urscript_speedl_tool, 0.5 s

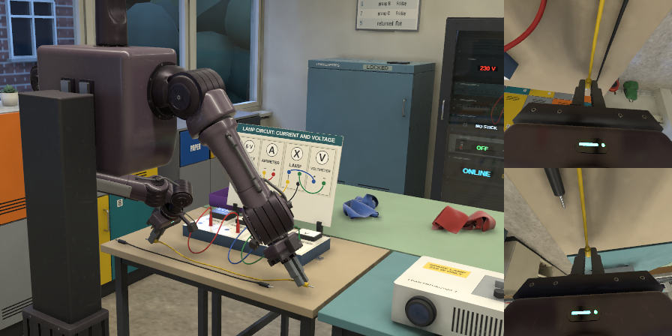R 143 655 1479, 52 81 -28, 55 -7 83, 11. L -296 655 1780, -46 81 37, -56 5 -82, 11. Base. Camera 1546, 0 23 97, 100 -2 0

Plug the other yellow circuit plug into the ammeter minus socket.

speedl(in_tool([-0.007, 0.067, -0.222, -0.57, 0.54, 0.51]), a=5) # right
rq_move(255) # right
speedl(in_tool([-0.056, -0.048, -0.188, 0.60, 0.53, -0.38]), a=5) # left
rq_move(255) # left
set_base([0.000, 0.000, 0.000])
